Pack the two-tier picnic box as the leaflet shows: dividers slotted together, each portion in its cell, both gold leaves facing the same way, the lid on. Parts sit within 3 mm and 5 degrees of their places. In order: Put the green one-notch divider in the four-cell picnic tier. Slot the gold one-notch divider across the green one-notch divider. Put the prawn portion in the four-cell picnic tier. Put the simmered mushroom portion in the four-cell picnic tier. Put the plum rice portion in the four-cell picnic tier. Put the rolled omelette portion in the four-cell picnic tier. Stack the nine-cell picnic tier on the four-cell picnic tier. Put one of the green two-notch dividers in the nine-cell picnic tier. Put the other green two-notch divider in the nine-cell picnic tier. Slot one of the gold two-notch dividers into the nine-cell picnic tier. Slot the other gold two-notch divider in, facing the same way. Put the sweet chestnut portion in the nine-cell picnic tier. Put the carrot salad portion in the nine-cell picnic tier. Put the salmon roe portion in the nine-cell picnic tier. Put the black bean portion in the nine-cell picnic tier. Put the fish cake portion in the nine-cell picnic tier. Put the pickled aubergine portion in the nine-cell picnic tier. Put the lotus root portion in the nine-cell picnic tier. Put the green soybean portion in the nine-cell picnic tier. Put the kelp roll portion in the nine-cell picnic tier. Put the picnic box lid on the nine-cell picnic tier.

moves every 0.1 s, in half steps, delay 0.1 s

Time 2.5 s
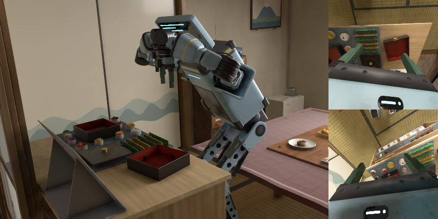C516 R491574725500600499532500405110e462555788 L501574621500600500534500406110e563554594

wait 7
B502501504
B506505513
B511511526
B516516540
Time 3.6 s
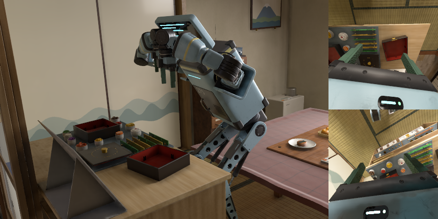C516 R490574721500600499535499406110e461555785 L503574618500600500536500407110e565554593

B521521552
B525525561
B528528567
B529530572
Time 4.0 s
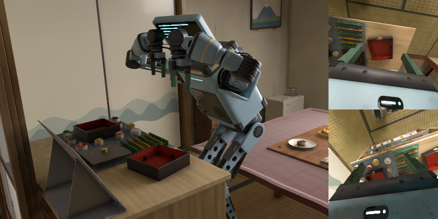C516 R489574689500600499552499415110e447555744 L520574590500600500553500416110e588554577

B530531574
B530532575
B529531572
B527528566
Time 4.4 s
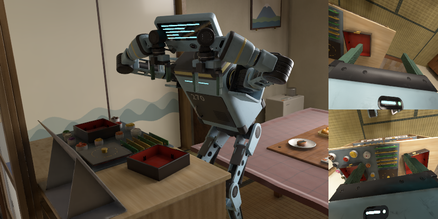C516 R495574652500600500570500428110e442555697 L548574562500600500571500429110e616554565

B524524559
B520519549
B515515539
B510511526
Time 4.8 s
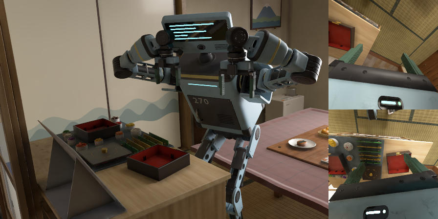C516 R504574628500600500580500440110e445555664 L570574547500600500581500441110e637554561

B505505512
hold
hold
hold
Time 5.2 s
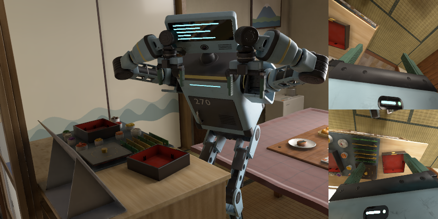C516 R505574625500600499581500442110e445555660 L573574546500600500582500443110e640554560

hold
hold
hold
hold
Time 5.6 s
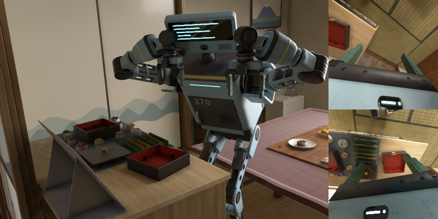C516 R505574625500600499581500442110e445555660 L573574546500600500582500443110e640554560

R498504501500506500460e496496507 L508508502500498500500
R493510502500512500460e491492516 L518516501
R488520505500522500460e483486531 L532532503500494500500
R484528506500530500460e481482538 L546546505500490500500
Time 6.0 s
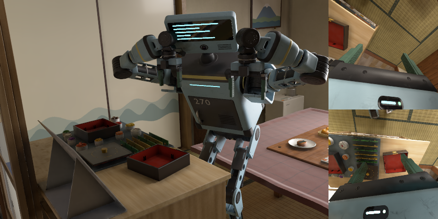C516 R504576626500600499575500434080e443554663 L577578546500600500584500445110e644556561

R481530507500534500460e481474547 L560558506500488500500
R479532509500538500460e482472551 L570564509500488500500
R479532509500538500500e482486543 L572566510500488500500
R479534507500538500500e484504527 L573566508500488500500
